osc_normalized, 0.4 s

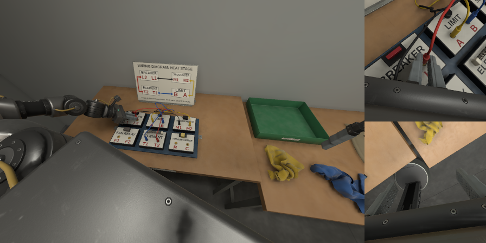R 435 -304 340, 0 0 -100, 0 -100 0, 110. L 393 510 73, 60 -38 -71, -54 -84 0, 11. Base. Head 28 53. Camera 115 35 642, 54 29 -79, 47 -88 0

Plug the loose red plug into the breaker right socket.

[0.000, 0.000, 0.000, 0.000, 0.000, 0.000, -1.00, -0.002, 0.001, -0.007, 0.000, 0.000, 0.000, 1.00, 0.000, 0.000, 0.000, 0.000, 0.000]
